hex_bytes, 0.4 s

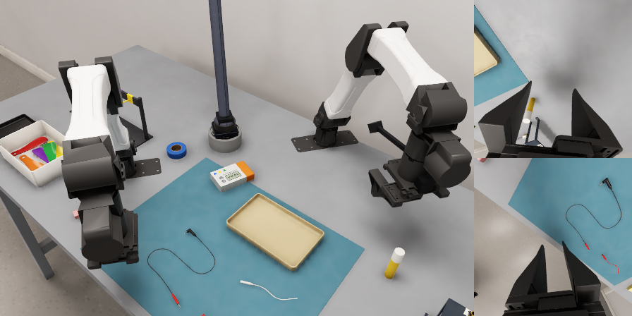R -226 624 477, -4 100 6, 98 3 20, 33. L 346 622 618, 2 100 2, 97 -2 23, 75. Camera 742, 0 65 76, 100 -1 0

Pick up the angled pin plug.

8B69208848787E26ECAF39BB5F782384A781A64000
